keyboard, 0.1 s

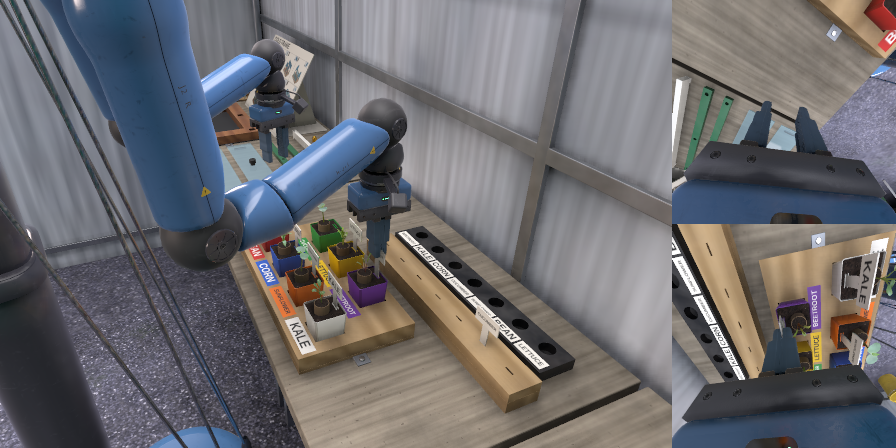R 67 473 731, 0 100 0, -92 0 -40, 1. L -150 455 1118, 0 100 0, -73 0 -68, 35. Base. Camera 1457, -1 50 86, 100 1 0

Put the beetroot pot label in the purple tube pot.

R> f2 x1
